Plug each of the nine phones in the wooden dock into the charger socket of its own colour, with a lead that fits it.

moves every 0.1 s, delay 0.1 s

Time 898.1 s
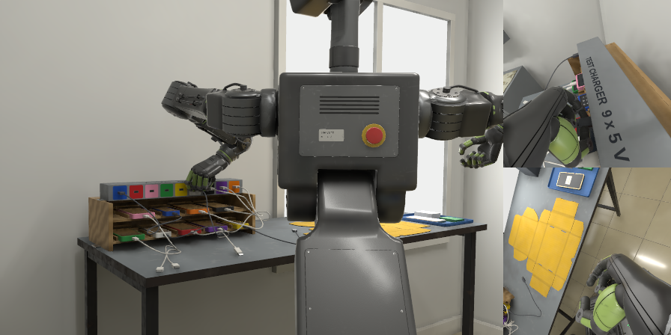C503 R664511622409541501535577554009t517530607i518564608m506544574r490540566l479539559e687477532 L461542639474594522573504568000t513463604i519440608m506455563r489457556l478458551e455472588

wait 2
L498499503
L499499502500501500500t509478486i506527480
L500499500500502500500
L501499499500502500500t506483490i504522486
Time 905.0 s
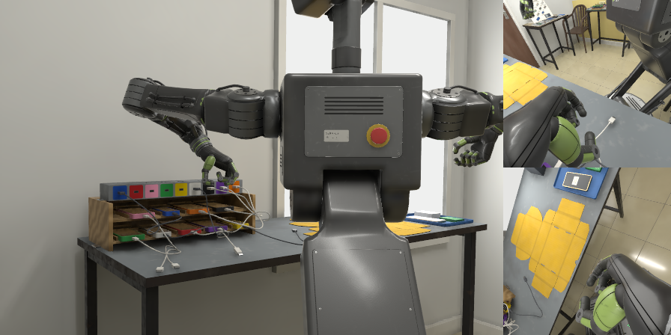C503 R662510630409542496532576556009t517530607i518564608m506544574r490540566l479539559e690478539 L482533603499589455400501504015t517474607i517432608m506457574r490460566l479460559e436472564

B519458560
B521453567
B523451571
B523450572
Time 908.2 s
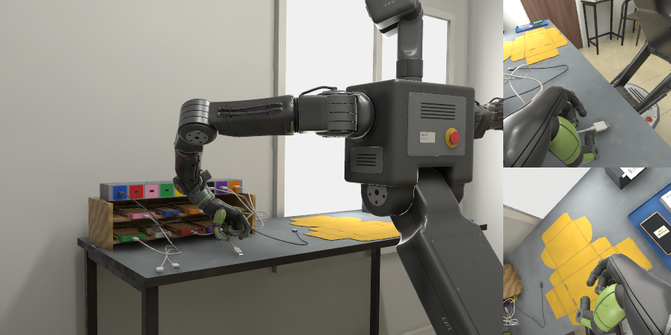C503 R636511700423541451500577564009t517530607i518564608m506544574r490540566l479539559e704478636 L494571587521589459411500454015t517474607i517432608m506457574r490460566l479460559e473489537

R500499499
hold
L500499499502500501500
L500499497506499503500
L501499496511498506500
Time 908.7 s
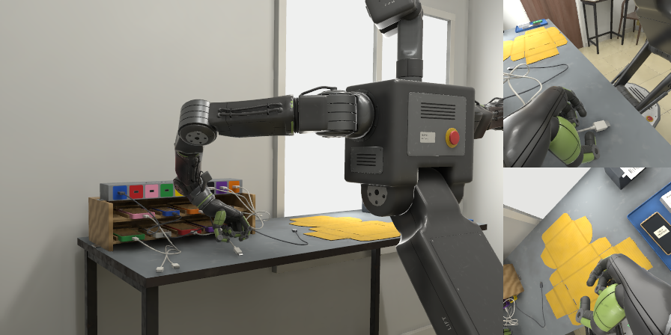C503 R636511700423541451500577564009t517530607i518564608m506544574r490540566l479539559e704478636 L494571587520590462412500453015t517474607i517432608m506457574r490460566l479460559e473489535

L502500495515498508500e498491470
L502500495516499509500
L502500495516498509500
L502501495516498509500
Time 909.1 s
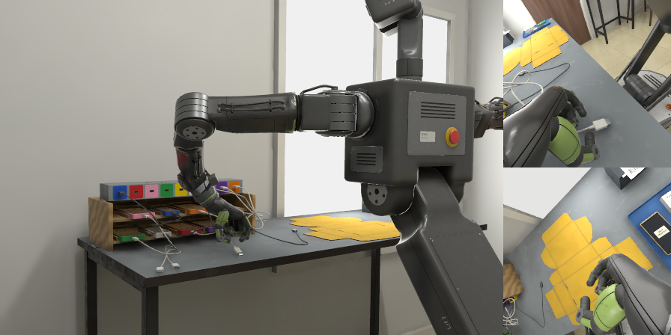C503 R636511700423541451500577564009t517530607i518564608m506544574r490540566l479539559e704477636 L494572586511597480413499451015t517474607i517432608m506457574r490460566l479460559e473486525

L502501495517498509500
L503501495517498509500
L503501494516499509500
L503502495515499508500
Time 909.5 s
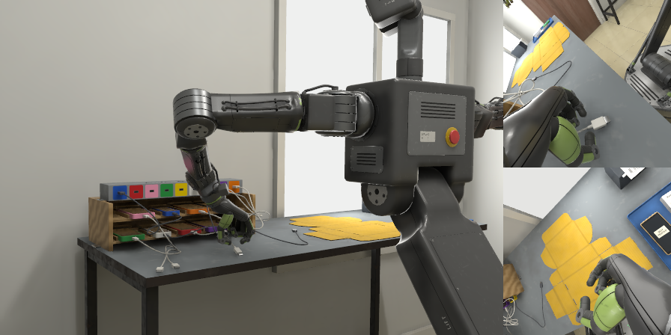C503 R636511700423541451500577564009t517530607i518564608m506544574r490540566l479539559e704477636 L494573585497600505415499448015t517474607i517432608m506457574r490460566l479460559e475486510

L502506496511499506500
L501509497506499503500
L500509499
L500507499
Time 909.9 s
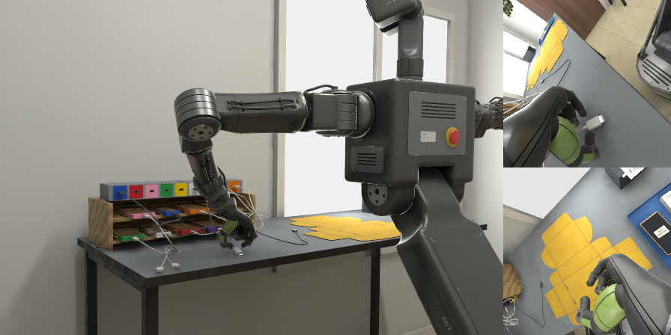C503 R636511700423541451500577564009t517530607i518564608m506544574r490540566l479539559e704477636 L495575585487597521415500447015t517474607i517432608m506457574r490460566l479460559e477487502

L500503499
hold
hold
L500500499
L500501499t501495500i501506500
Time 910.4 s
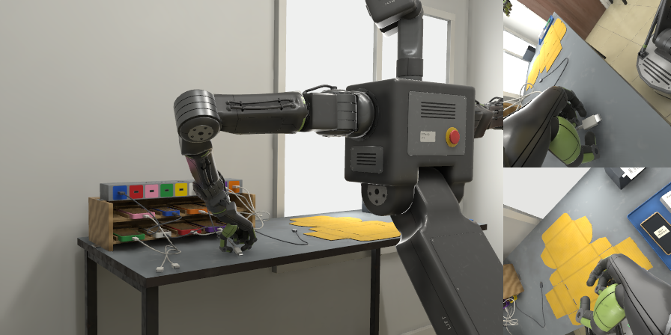C503 R636511700423541451500577564009t517530607i518564608m506544574r490540566l479539559e704477636 L494577585487597521415500447015t517474607i517432608m506457574r490460566l479460559e476488503

hold
Li500506500
Li501506500
Lt500499500i501506500
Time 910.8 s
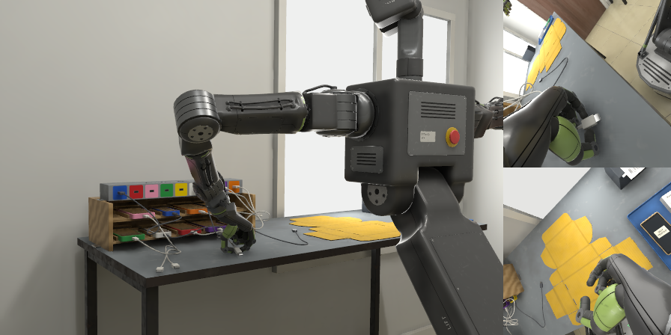C503 R636511700423541451500577564009t517530607i518564608m506544574r490540566l479539559e704477636 L494578585487597521416500447007t518470607i518438608m506457574r490460566l479460559e476488503

Lt500498499i501506499
Lt500500498i500502498
Lt500495497i500505496m500500498r500500498l500500499
Lt501491496i502508495m500500497r500500497l500500497
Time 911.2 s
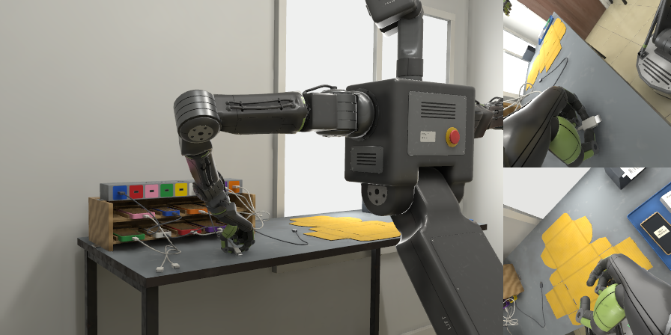C503 R636511700423541451500577564009t517530607i518564608m506544574r490540566l479539559e704477636 L494578585487597521415500447005t518470607i519442608m506457574r490460566l479460559e476488503

Lt501490496i502509495m500500497
Lt501490496i502511495m500500497r500500497l501500498
L501496499m500500497r500500497l501499498
L501493499m500500497l501499498
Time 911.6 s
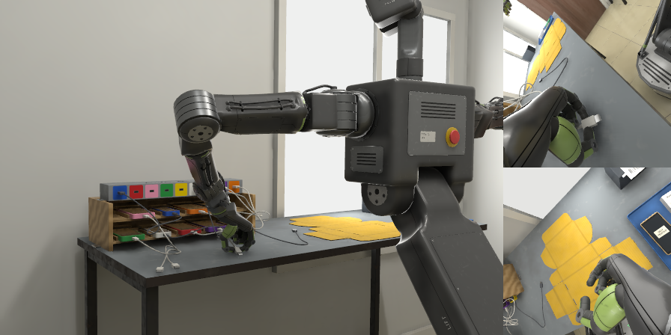C503 R636511700423541451500577564009t517530607i518564608m506544574r490540566l479539559e704477636 L494578585487597521415500447003t518467606i519442608m506457571r490460562l479460556e476488503

L500490499m500500497r500500497l500500498
L500487499m500500497l500500498
L500485499m500500497r500499497l500500498
L500484499
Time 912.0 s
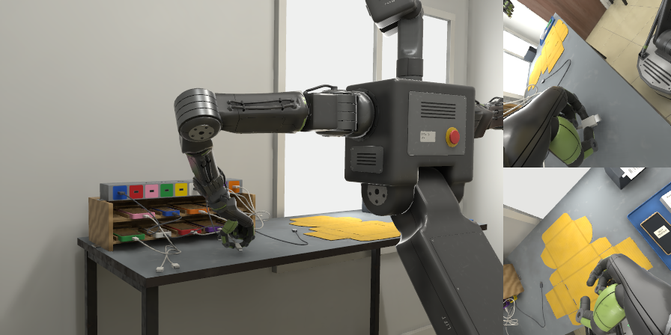C503 R636511700423541451500577564009t517530607i518564608m506544574r490540566l479539559e704477636 L495573584487597521415500447003t518467606i518442608m506457566r490460559l479460553e477487500

L500489499m500499498l500499498
Lm500499498r499499499
hold
hold
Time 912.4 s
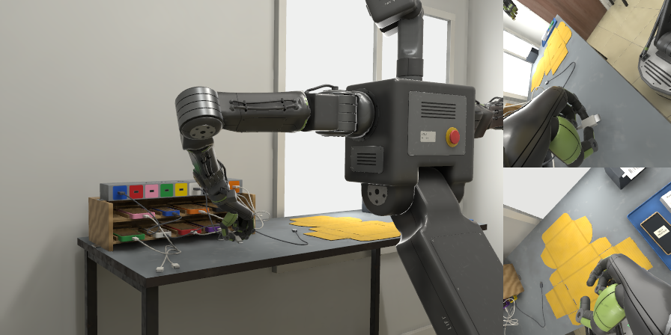C503 R636511700423541451500577564009t517530607i518564608m506544574r490540566l479539559e704477636 L495569584487597521415500447003t518467606i518442608m506456563r490458557l478459551e478487499

L496489500t502484492i504518489r500499500
L493478500t503476485i506524482
L491472500500502500500t503476484i506524481m500499500r500499499
L489471500499506500500t503474483i506525481
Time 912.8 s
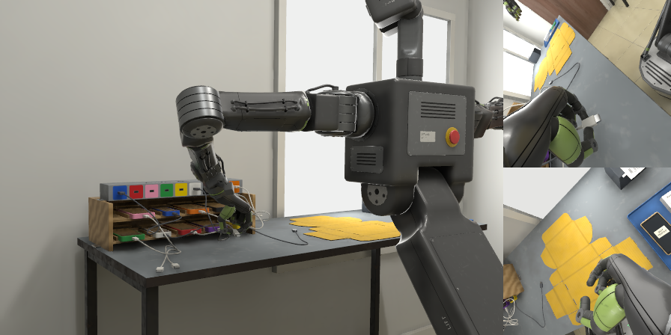C503 R636511700423541451500577564009t517530607i518564608m506544574r490540566l479539559e704477636 L493563585487597521415500447002t518467606i518443608m506456563r490458557l478459551e479486497

L487471500498515499500t503475484
L486471501497524498500
L485475502496528498500
L483481502496530499500
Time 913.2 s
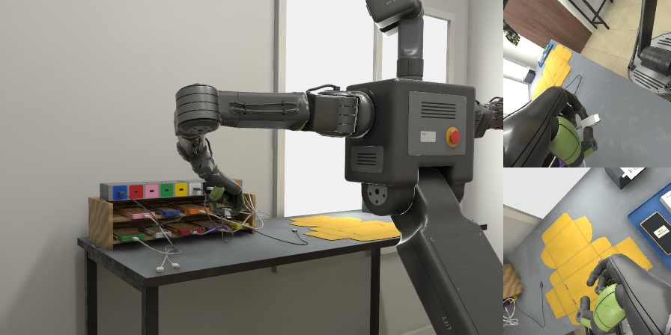C503 R636511700423541451500577564009t517530607i518564608m506544574r490540566l479539559e704477636 L487551585494598521404501472002t518466606i518442608m506455563r490457556l478459551e477485500

L482488501495530500500
L481492501495530501500
L481494502495530501500
L480495502496529502500
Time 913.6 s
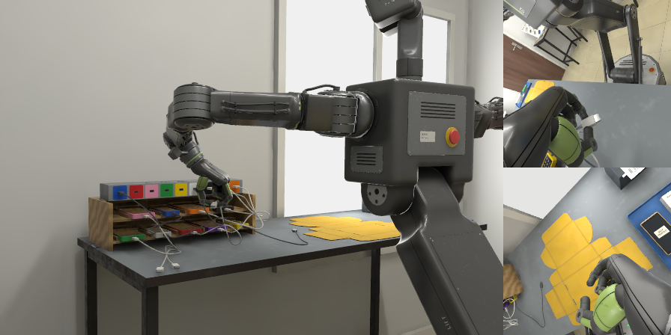C503 R636511700423541451500577564009t517530607i518564608m506544574r490540566l479539559e704477636 L479546586503599515401500517002t518466606i518442608m506455563r490457556l478459551e474482515

L480496502496529503500
L480495501495530503500e501493537
L480495501495530503500e503492534
L480495502496529503500
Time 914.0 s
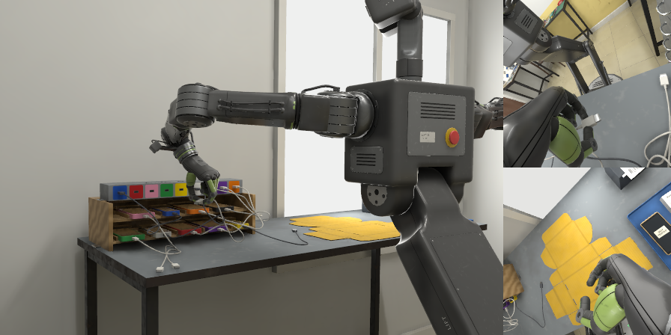C503 R636511700423541451500577564009t517530607i518564608m506544574r490540566l479539559e704478636 L470544586505600508419499559002t518466606i518442608m506455563r490457556l478459551e473480531

L481494502496529503500
L481495501496530503500
L480495501496530503500e505490522
L480495502496529503500e506487518
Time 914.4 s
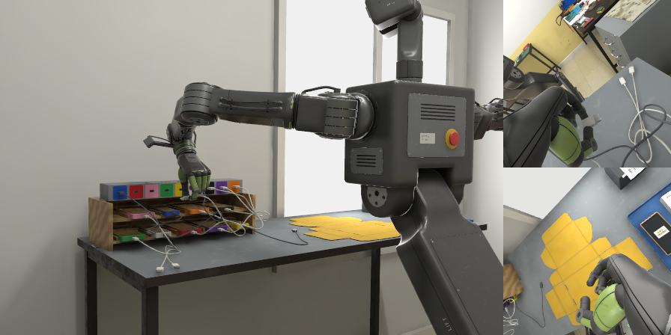C503 R636511700423541451500577564009t517530607i518564608m506544574r490540566l479539559e704478636 L462542587503600501453501588002t518466606i518442608m506455563r490457556l478459551e475478543

L481494501498529504500e503490510
L482495500500529504500e501492500
L481495500501529504500e500492495
L481495500500530504500e500492491
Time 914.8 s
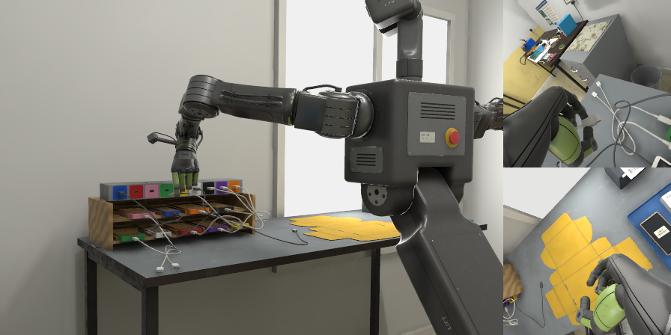C503 R636511700423541451500577564009t517530607i518564608m506544574r490540566l479539559e704478636 L452540588496600499501501600002t518466606i518442608m506455563r490457556l478459551e476472546

L481495500500530505500
L481495500501529505500
L481495500501529504500
L481495500500529504500
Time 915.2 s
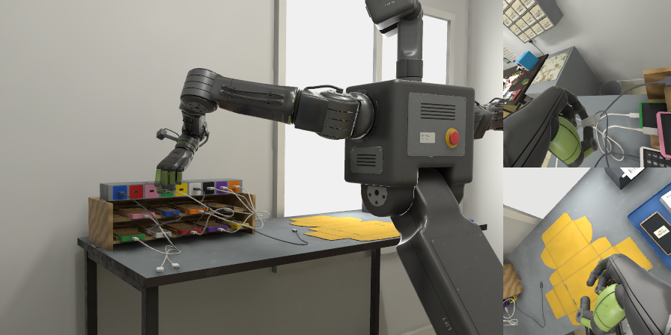C503 R636511700423541451500577564009t517530607i518564608m506544574r490540566l479539559e704478636 L444538589490599503540502592002t518466606i518442608m506455563r490457556l478459551e475470541

L481497500501529504500
L481500501502528504500e496508475
L480504508502522503500
L478507517501514502500
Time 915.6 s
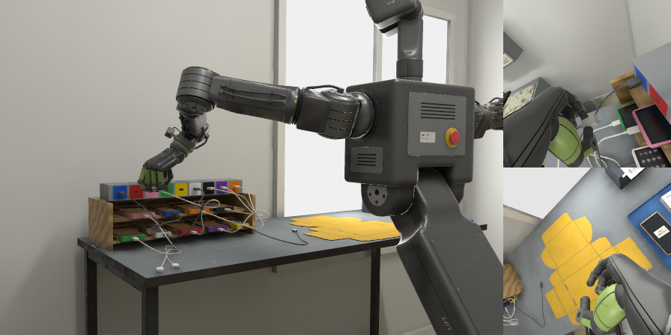C503 R636511700423541451500577564009t517530607i518564608m506544574r490540566l479539559e704478636 L435538590486599510574504567002t518466606i518442608m506455563r490457556l478459551e474471531

L480506522501507501500
L485504522
L489503518
L491502512
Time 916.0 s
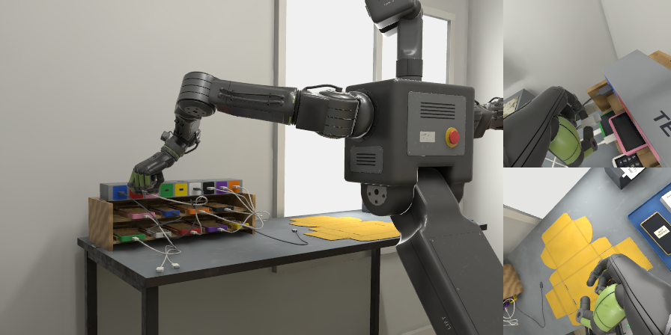C503 R636511700423541451500577564009t517530607i518564608m506544574r490540566l479539559e704477636 L427541600486598512580504559002t518466606i518442608m506455563r490457556l478459551e474473537

L495501505t503476485i506526480
hold
hold
hold
L498499503
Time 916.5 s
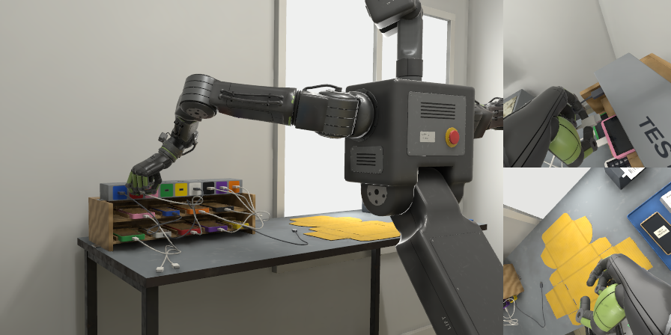C503 R636511700423541451500577564009t517530607i518564608m506544574r490540566l479539559e704477636 L425541602486598512580504560002t518466606i519442608m506455563r490457556l478459551e475474541

L496499506
L496500507
L496500506
L497499505
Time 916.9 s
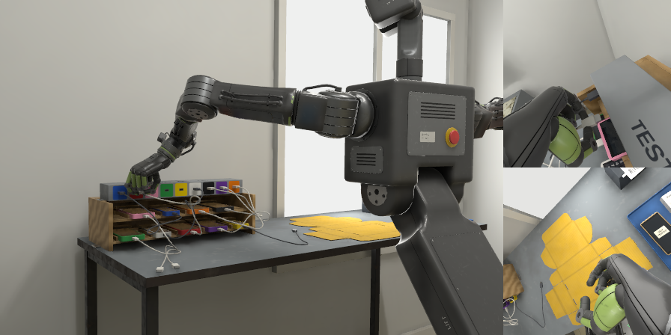C503 R636511700423541451500577564009t517530607i518564608m506544574r490540566l479539559e704477636 L424542604486598512580504560002t518466606i519442608m506455563r490457556l478459551e475474544

L497499503
hold
hold
hold
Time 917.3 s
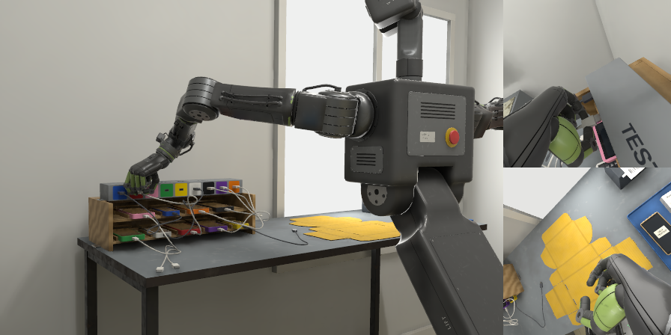C503 R636511700423541451500577564009t517530607i518564608m506544574r490540566l479539559e704477636 L423542606486598512580504560002t518466606i519442608m506455563r490457556l478459551e476475546

L499499500
L498499501
L498500501
L498499501
L498499502
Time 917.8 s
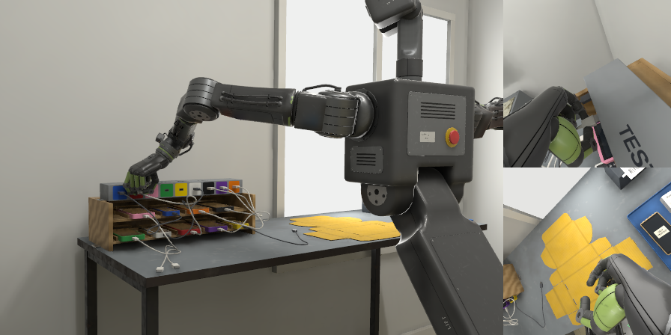C503 R636511700423541451500577564009t517530607i518564608m506544574r490540566l479539559e704477636 L422542607486598512580504560002t518466606i519442608m506455563r490457556l478459551e476475547

L498499502499500501500
L498499502500500500500
L498499502
hold
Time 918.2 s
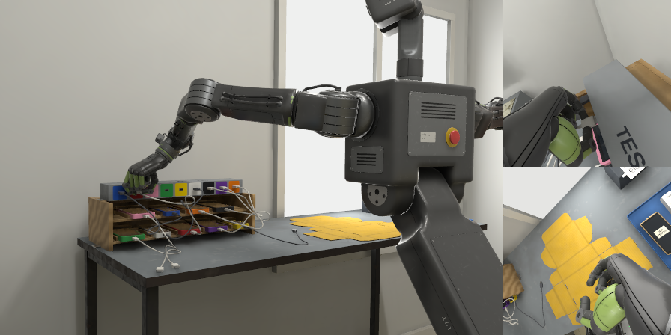C503 R636511700423541451500577564009t517530607i518564608m506544574r490540566l479539559e704477636 L421542608486598511580505560002t516466606i519442608m506455563r490457556l478459551e476475549

hold
hold
L501499499
L502499497
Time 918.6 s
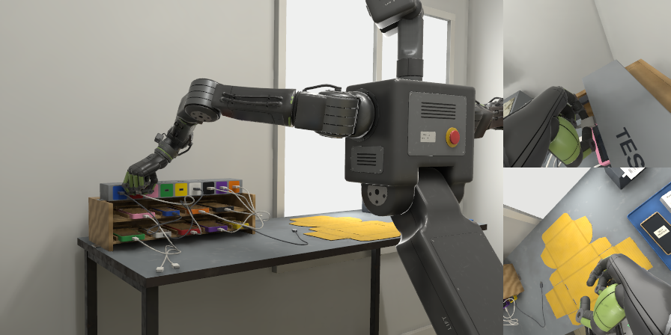C503 R636511700423541451500577564009t517530607i518564608m506544574r490540566l479539559e704477636 L421542608486598512580504560002t516465606i519442608m506455563r490457556l478459551e476475549

L503499496
L503499495
Lt505476486i506526479
hold
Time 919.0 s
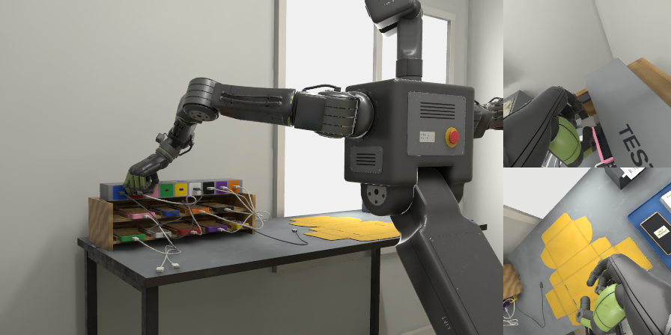C503 R636511700423541451500577564009t517530607i518564608m506544574r490540566l479539559e704477636 L422542607486598512580504560002t517466606i519442608m506455563r490457556l478459551e476475547

hold
hold
L501499499500496499500
L501498500500493500500
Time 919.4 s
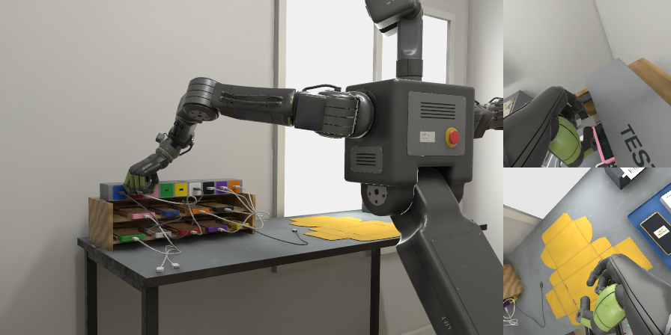C503 R636511700423541451500577564009t517530607i518564608m506544574r490540566l479539559e704477636 L422542606486598512580504560003t518466606i519442608m506455563r490457556l478459551e476475547

L500498501500495500500
L500498500500498500500
L500499499500499500500
hold
